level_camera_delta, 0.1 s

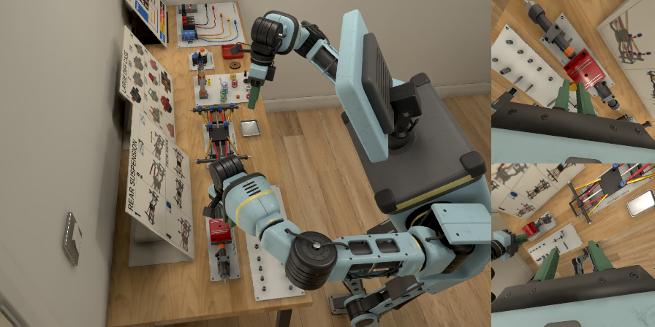R 26 841 1049, -17 96 -23, 17 26 95, 56. L -42 1028 742, 1 100 0, -68 1 73, 15. Base. Camera 1147, 0 73 68, 100 0 0

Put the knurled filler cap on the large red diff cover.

R500501500500500500500 L481501503500467501486 B500500500
